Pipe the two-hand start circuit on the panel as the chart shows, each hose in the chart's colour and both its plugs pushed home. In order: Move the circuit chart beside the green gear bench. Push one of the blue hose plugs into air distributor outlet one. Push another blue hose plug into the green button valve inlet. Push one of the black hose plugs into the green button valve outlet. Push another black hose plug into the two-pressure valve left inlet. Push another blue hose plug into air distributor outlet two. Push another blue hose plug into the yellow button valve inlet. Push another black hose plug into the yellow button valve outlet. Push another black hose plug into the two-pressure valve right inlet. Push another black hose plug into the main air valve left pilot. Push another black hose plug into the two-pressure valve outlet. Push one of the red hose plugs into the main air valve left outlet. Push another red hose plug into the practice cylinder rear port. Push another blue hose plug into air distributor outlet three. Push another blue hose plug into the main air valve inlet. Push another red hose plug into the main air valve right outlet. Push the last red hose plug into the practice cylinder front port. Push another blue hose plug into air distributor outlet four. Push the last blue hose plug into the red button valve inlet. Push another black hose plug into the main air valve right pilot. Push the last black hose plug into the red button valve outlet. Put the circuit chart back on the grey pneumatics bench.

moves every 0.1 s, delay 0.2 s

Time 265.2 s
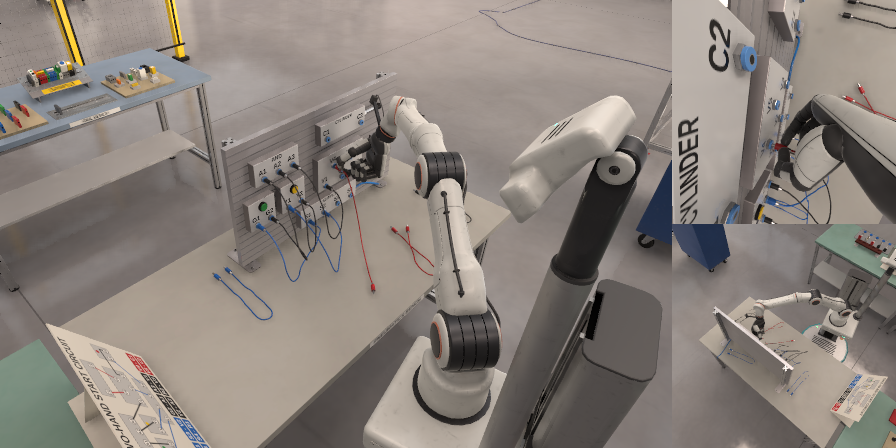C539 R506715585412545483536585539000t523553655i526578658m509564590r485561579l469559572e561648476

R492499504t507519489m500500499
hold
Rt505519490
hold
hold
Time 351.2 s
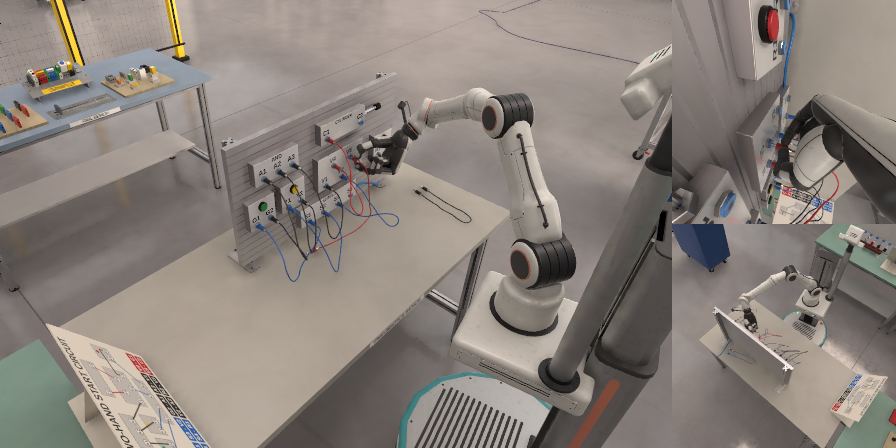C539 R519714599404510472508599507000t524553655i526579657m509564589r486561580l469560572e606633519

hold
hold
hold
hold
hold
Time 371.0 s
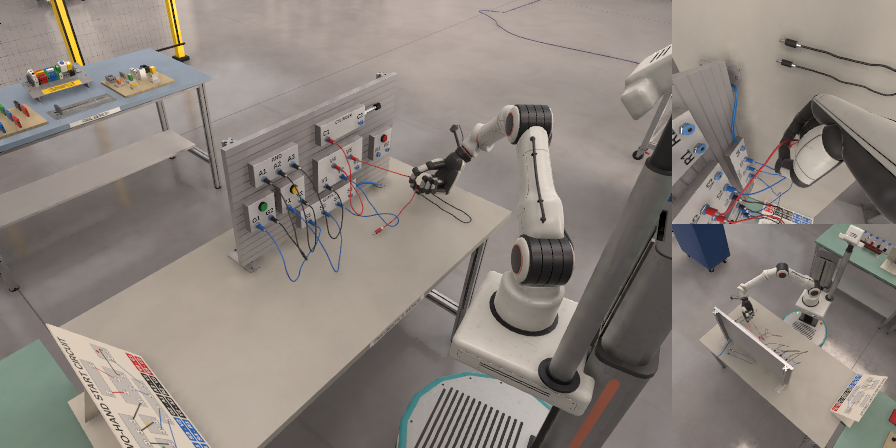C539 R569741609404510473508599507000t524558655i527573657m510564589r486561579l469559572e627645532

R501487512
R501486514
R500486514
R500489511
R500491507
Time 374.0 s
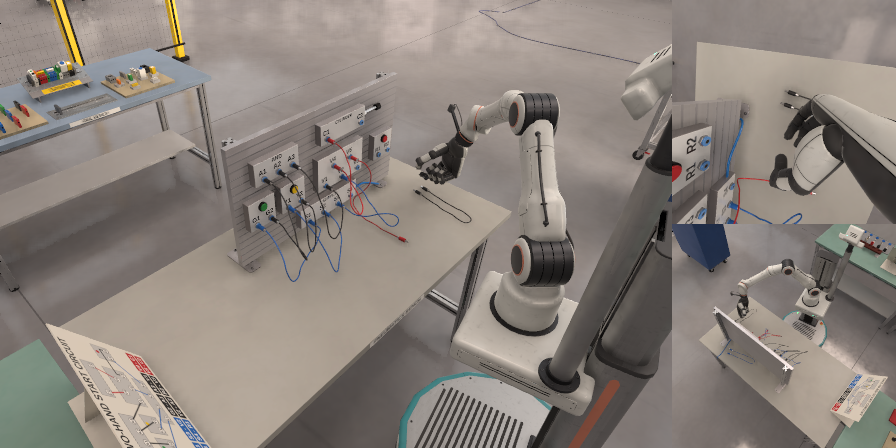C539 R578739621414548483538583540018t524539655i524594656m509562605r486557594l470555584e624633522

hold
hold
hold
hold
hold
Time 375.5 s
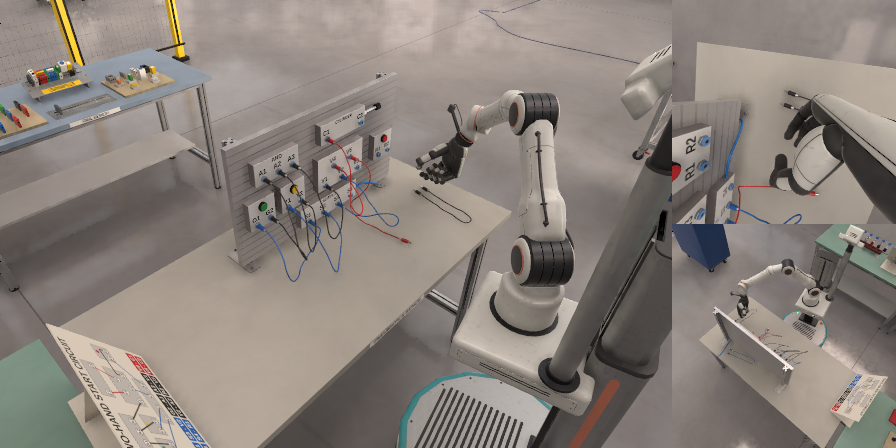C539 R578739621414548483538583540018t524539655i524594656m509562605r486557594l470555584e624633522

R496511479512485502500i500495500
R496511477514484503500t500502500i500497500
R496510475516483502500t500498500i500499500
R496509473517483501500t501502499i501497499m500500498r500500498l500500499
R495509473516484501500t500499500i500499500m500500501r499500500l500500501
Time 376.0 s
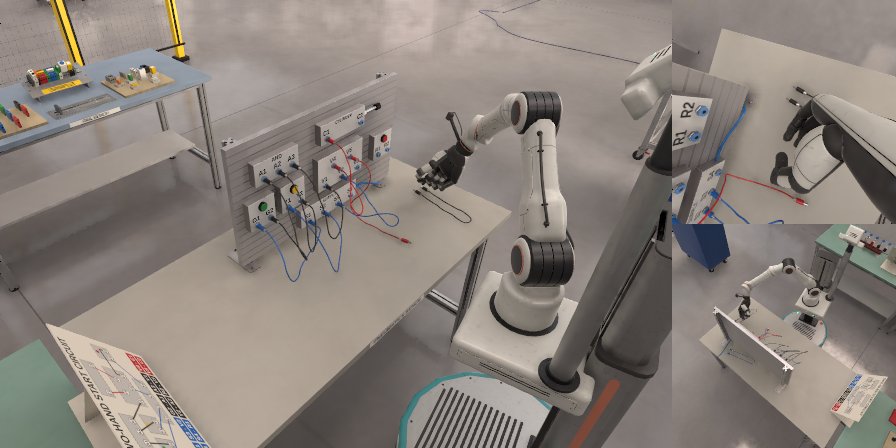C539 R576745612418550472523574563011t524543655i525590656m509562605r486557594l470555584e624630519

R494510473515485501500t500503499i500497499m500500499r500500499l500500499
R493512474515485501500t500501501i500501501m500500501r500500501l500500501
R493511474515486500500
R494509474515486499500
R494505474515487498500
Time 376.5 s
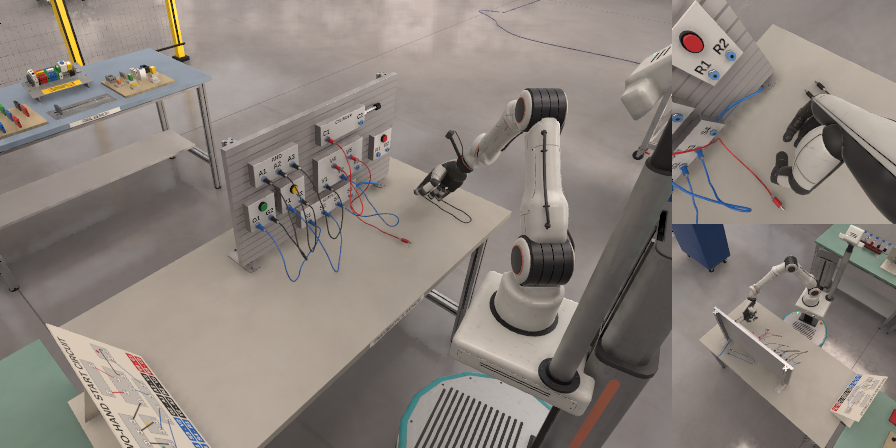C539 R573750599426557465502554584009t524544654i525588656m509562604r486557593l470555584e624627516

R494501474517486498500
R493498474517486497500
R493500473517485497500
R492503474516486497500
R493509476514487497500
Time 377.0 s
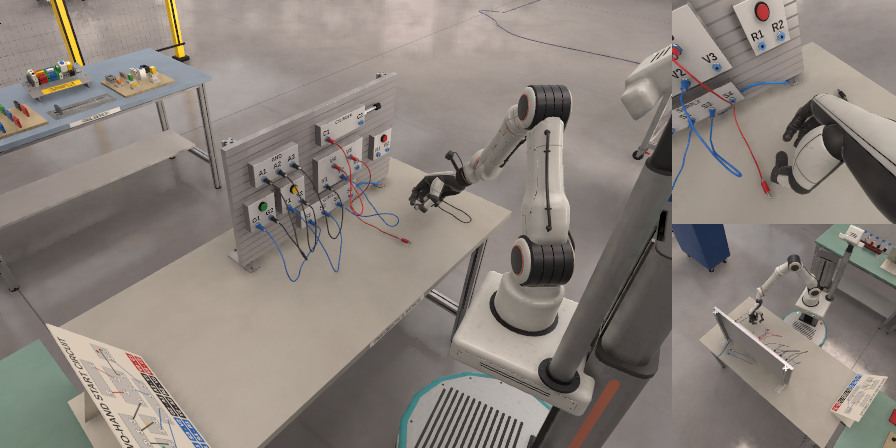C539 R571754586438571467480526594010t524544655i525589657m509562605r486557594l469555585e623623510

R493514476512488498500
R494518479508491499500
R495519482506493499500
R496518486505495499500
R497515488504496499500
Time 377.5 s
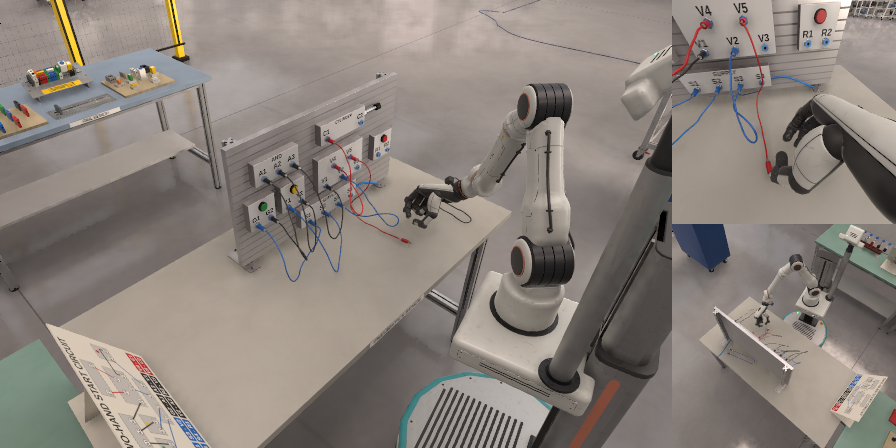C539 R567761573450582473458504591010t524544655i525589657m509562605r486557594l469555585e621622509

R499509492
R500502497
hold
hold
hold
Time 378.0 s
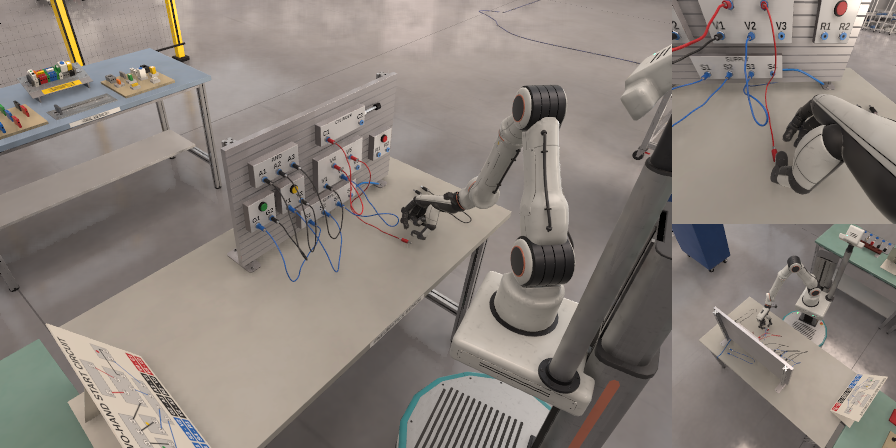C539 R566767569452584475454500589010t524544655i525589657m509562605r486557594l469555585e620623511

hold
R500500500
hold
R499500500
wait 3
R484505493
R470511488
R476514490
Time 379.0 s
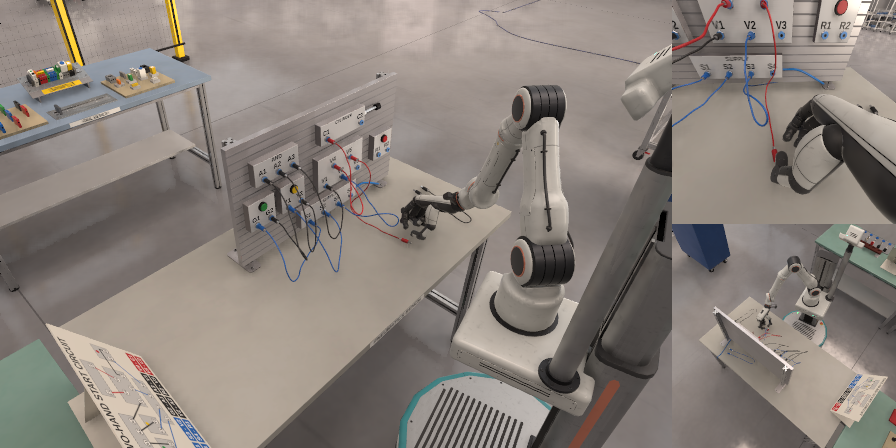C539 R565767569452584475454500589010t524544655i525589657m509562605r486557594l469555585e619624511

R492513496
R500511499
R501508500
R501504499
hold
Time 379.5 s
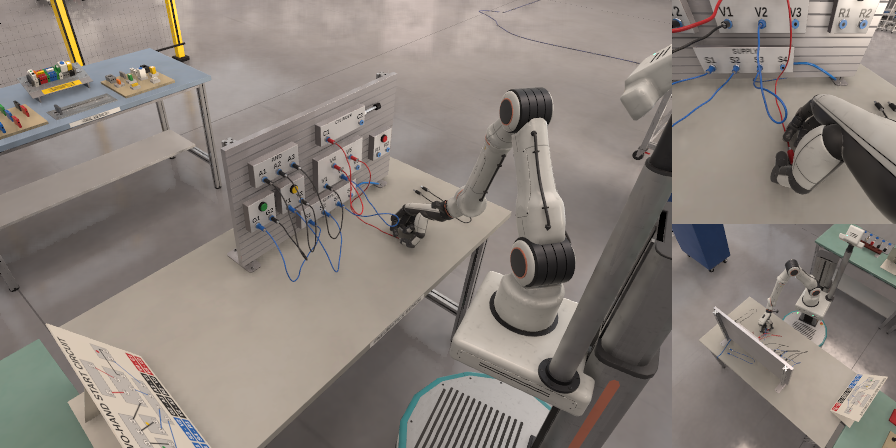C539 R557774566452584474453500588010t524544655i525589657m509562605r486557594l469555585e615628516

Ri499500500
hold
hold
R508500497i500499500
R517500494
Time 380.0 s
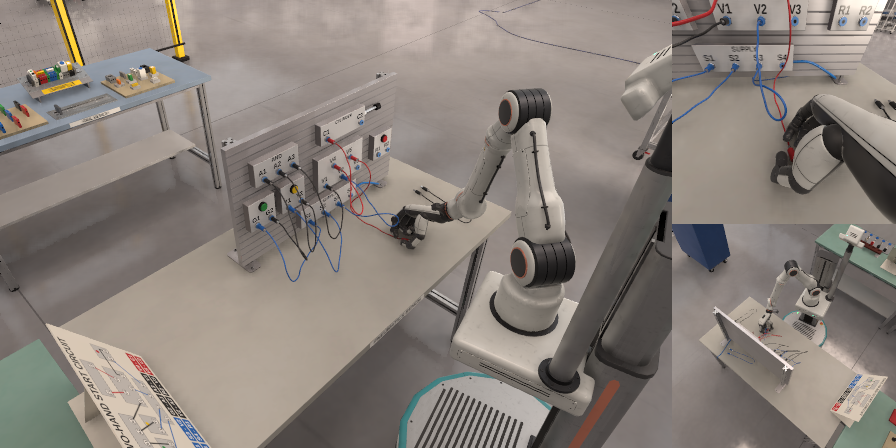C539 R557775566452584475454500589010t524544655i525589657m509562605r486557594l469555585e615628516

R525500492
R528500491
R529500491
R531500490
R530500491
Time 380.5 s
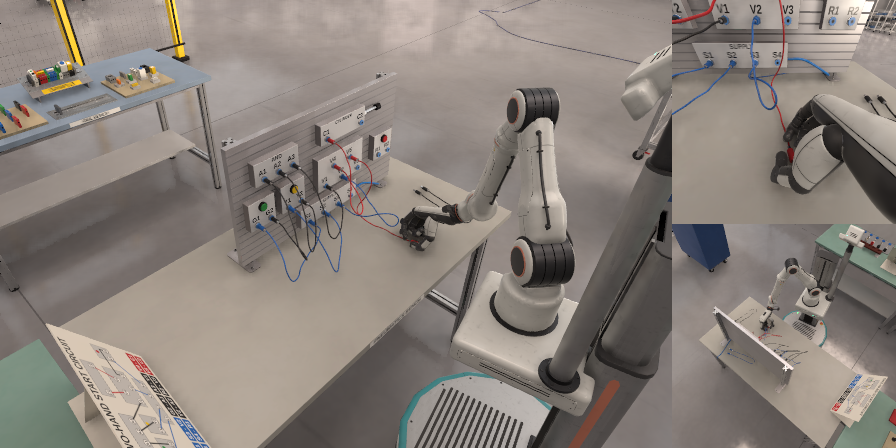C539 R568775563451584475454499589010t524544655i525589657m509562605r486557594l469555585e622627515

R527500492
R523500493
R520500494
R516500494
R513500495
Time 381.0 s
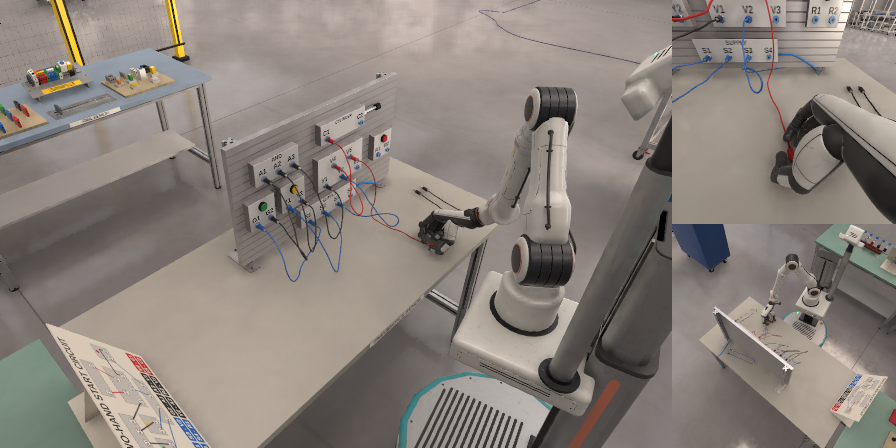C539 R582775559451584475454499589010t524544655i525589657m509562605r486557594l469555585e630626514

R507500497i499500499
hold
hold
hold
hold
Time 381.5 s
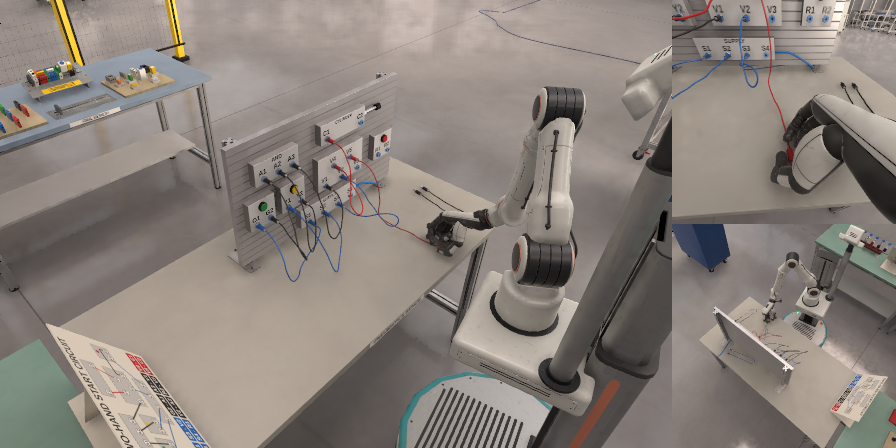C539 R588775557451584475454500589010t524544655i525589656m509562605r486557594l469555585e633626513

R500492499i499500501
R500484499
R500477499
R500475500i500499500
R500484500i500500499
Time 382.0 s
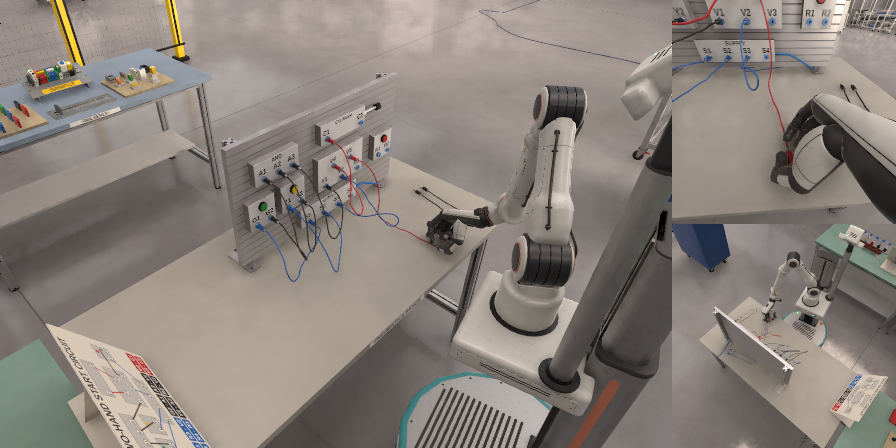C539 R588770557452584475454500589010t524544655i525589657m509562605r486557594l469555585e632622508

hold
hold
hold
R498488501502493501500
R496478503504485501500i500500501
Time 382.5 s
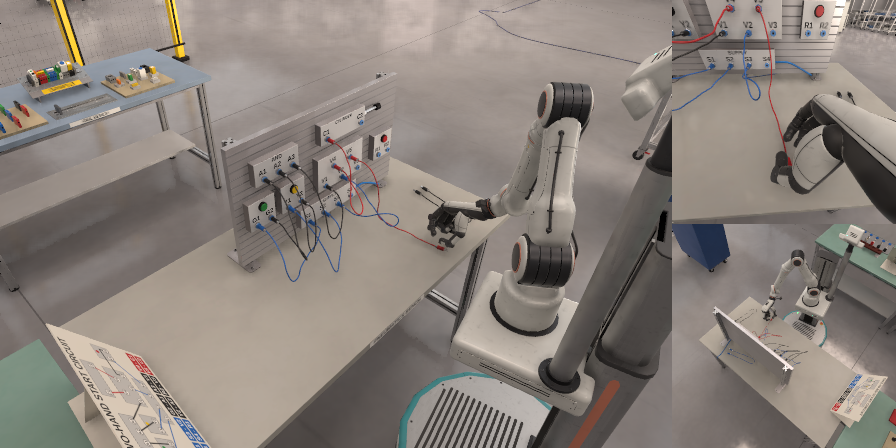C539 R588765557452584475454500589010t524544655i525589656m509562605r486557594l469555585e632619504

R497473503504478500500
R500475502504473500500
R502482502503470500500
R502491502501468500500
R501499503500468501500
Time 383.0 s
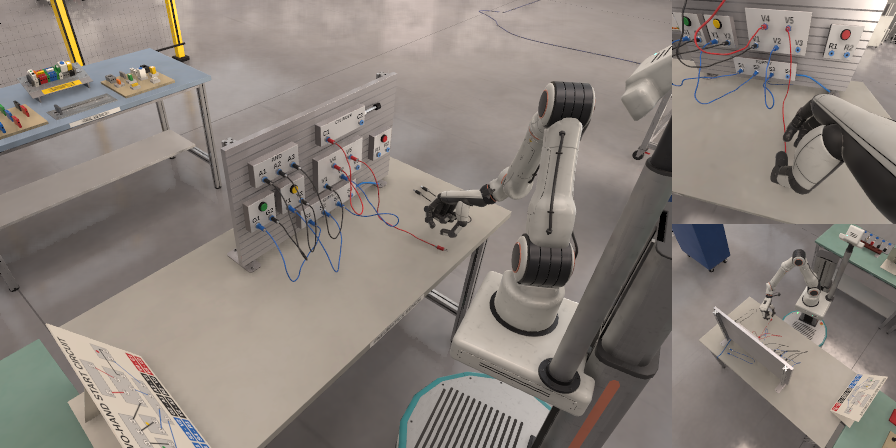C539 R588754558463586466426494567010t524544655i525589657m509562605r486557594l469555585e631619504

R499503505500469501500
R498503505500469500500
R498502504500469499500
R499499503500469498500
R501497503500469497500
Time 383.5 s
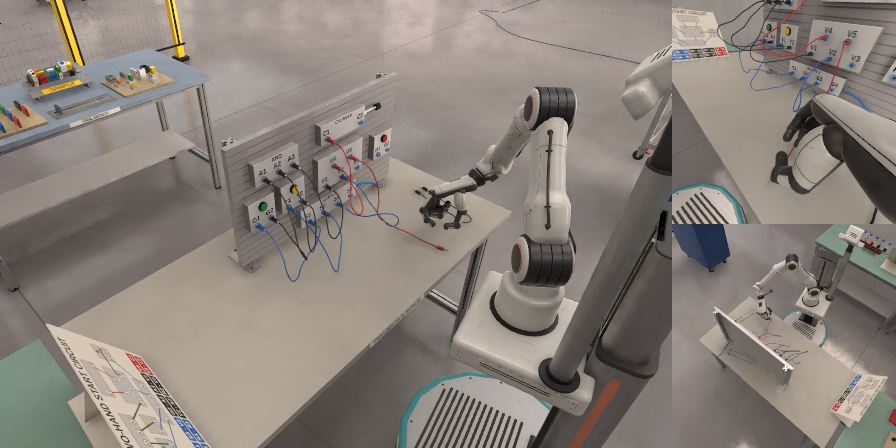C539 R589754559485587453402494520010t524544655i525589657m509562605r486557594l469555585e628627516

R501498503499469497500
R499501503498469497500
R494508504498469497500
R490513504498471497500
R486517502497475497500
